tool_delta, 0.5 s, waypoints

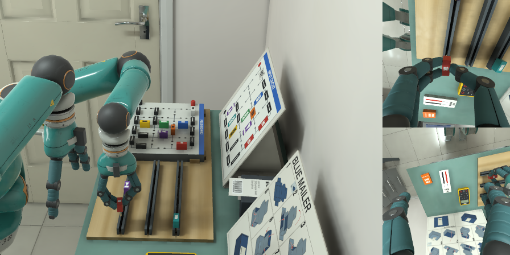R -229 626 808, 0 100 0, 16 0 99, 126, tips 0 -75 146, 12 74 147, -12 74 147. L -164 828 1012, 0 100 -1, 100 0 10, 8, tips 0 12 144, 12 -12 146, -12 -13 145. Base. Camera 931, 1 52 85, 100 -2 0

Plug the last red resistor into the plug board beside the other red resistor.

R500500500 L562523485501500458492t500472483i500524488m500523489 B500500500
